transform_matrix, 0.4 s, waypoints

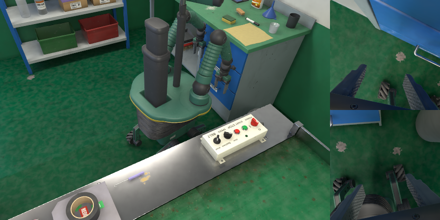R 359 -134 311, 0 0 -100, 0 -100 0, 79. L 522 282 327, 3 0 -100, 5 -100 0, 72. Base. Camera -901 -990 1567, 45 53 -72, 78 -62 3
right matrix: 1.000 0.000 -0.001 0.359 0.000 -1.000 -0.002 -0.134 -0.001 0.002 -1.000 0.311; gripper: 0.079
left matrix: 0.998 0.052 0.029 0.522 0.052 -0.999 0.001 0.282 0.029 0.001 -1.000 0.327; gripper: 0.072
base: 0.000 0.000 0.000

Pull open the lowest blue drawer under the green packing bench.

right matrix: 1.000 -0.001 -0.003 0.345 -0.001 -1.000 -0.003 -0.249 -0.003 0.003 -1.000 0.427; gripper: 0.049
left matrix: 0.851 0.443 0.281 0.476 0.457 -0.889 0.018 0.246 0.258 0.113 -0.960 0.227; gripper: 0.033
